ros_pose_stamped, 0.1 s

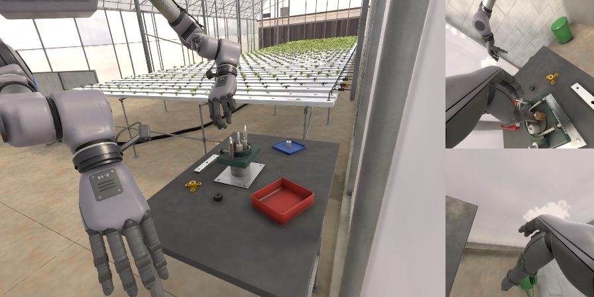R 623 -5 134, 0 0 -100, 100 0 0, 96, tips 15 -12 123, 26 105 124, 5 106 125, -16 106 122, -40 102 103. L 340 348 185, 18 9 -98, -49 87 -1, 31, tips 15 -24 124, 23 -70 125, 5 -70 125, -11 -40 66, -27 -38 59. Camera 928 -34 412, -77 48 -41, 56 83 -8
right_pose: {position: {x: 0.6228, y: -0.0054, z: 0.1336}, orientation: {x: 0.707, y: 0.707, z: 0.000, w: 0.000}}
right_gripper: {position: 0.0960}
right_thumb: {thumb_x: 0.0150, thumb_y: -0.0120, thumb_z: 0.1231}
right_index: {index_x: 0.0259, index_y: 0.1054, index_z: 0.1244}
right_middle: {middle_x: 0.0050, middle_y: 0.1063, middle_z: 0.1253}
right_ring: {ring_x: -0.0161, ring_y: 0.1062, ring_z: 0.1217}
right_little: {little_x: -0.0397, little_y: 0.1020, little_z: 0.1032}
left_pose: {position: {x: 0.3398, y: 0.3485, z: 0.1850}, orientation: {x: -0.252, y: 0.962, z: 0.021, w: 0.100}}
left_gripper: {position: 0.0314}
left_thumb: {thumb_x: 0.0147, thumb_y: -0.0236, thumb_z: 0.1239}
left_index: {index_x: 0.0226, index_y: -0.0702, index_z: 0.1250}
left_middle: {middle_x: 0.0050, middle_y: -0.0698, middle_z: 0.1251}
left_ring: {ring_x: -0.0113, ring_y: -0.0401, ring_z: 0.0656}
left_little: {little_x: -0.0271, little_y: -0.0378, little_z: 0.0594}

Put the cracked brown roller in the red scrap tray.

right_pose: {position: {x: 0.6228, y: -0.0059, z: 0.1336}, orientation: {x: 0.707, y: 0.707, z: 0.000, w: 0.000}}
left_pose: {position: {x: 0.3411, y: 0.3650, z: 0.1796}, orientation: {x: -0.235, y: 0.966, z: 0.025, w: 0.106}}
left_thumb: {thumb_x: 0.0148, thumb_y: -0.0242, thumb_z: 0.1241}
left_index: {index_x: 0.0229, index_y: -0.0706, index_z: 0.1253}
left_middle: {middle_x: 0.0050, middle_y: -0.0700, middle_z: 0.1250}
left_ring: {ring_x: -0.0114, ring_y: -0.0401, ring_z: 0.0657}
left_little: {little_x: -0.0274, little_y: -0.0378, little_z: 0.0589}
